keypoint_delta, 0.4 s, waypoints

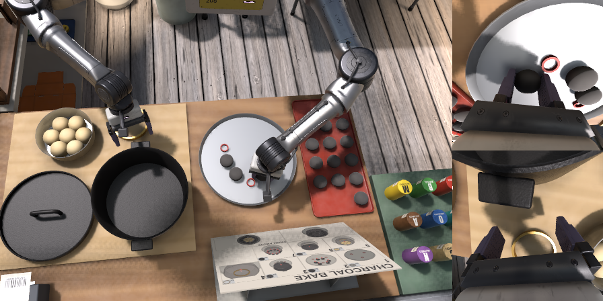R -227 987 438, 17 91 -38, -92 0 -40, 94. L 183 1051 338, 0 100 0, -97 0 24, 42. Base. Camera 1075, 6 93 37, 100 -6 0

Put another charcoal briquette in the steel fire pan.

R500500500 L503500505509499498491499503
